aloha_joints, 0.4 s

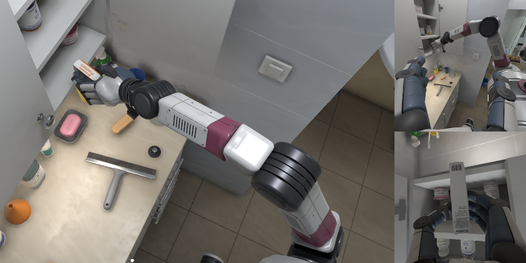R joints 152 -4 -15 88 37 -9 -118, 720 -343 524, 83 -17 -53, 20 98 0, 22, tips 0 -20 144, 23 19 146, 0 19 147, -23 19 146. L joints 159 89 75 140 -30 -36 79, 277 138 650, 32 -95 -7, -95 -32 0, 126, tips 0 76 145, 23 -74 147, 0 -74 147, -23 -74 147. Torso joints 331. Camera 377 73 1423, 5 -41 -91, -91 -40 13
[2.769, 1.556, 1.312, 2.438, -0.528, -0.620, 1.377, 1.00, 0.000, 0.076, 0.145, 0.023, -0.074, 0.147, 0.000, -0.074, 0.147, -0.023, -0.074, 0.147, 2.661, -0.075, -0.266, 1.537, 0.649, -0.164, -2.053, 0.17, 0.000, -0.020, 0.144, 0.023, 0.019, 0.146, 0.000, 0.019, 0.147, -0.023, 0.019, 0.146, 0.331]

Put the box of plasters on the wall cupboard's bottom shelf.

[2.770, 1.557, 1.313, 2.438, -0.528, -0.621, 1.379, 1.00, 0.000, 0.076, 0.145, 0.023, -0.074, 0.147, 0.000, -0.074, 0.147, -0.023, -0.074, 0.147, 2.543, -0.077, -0.317, 1.357, 0.639, -0.240, -2.001, 0.05, 0.000, -0.013, 0.142, 0.023, 0.015, 0.145, 0.000, 0.015, 0.145, -0.023, 0.015, 0.145, 0.331]
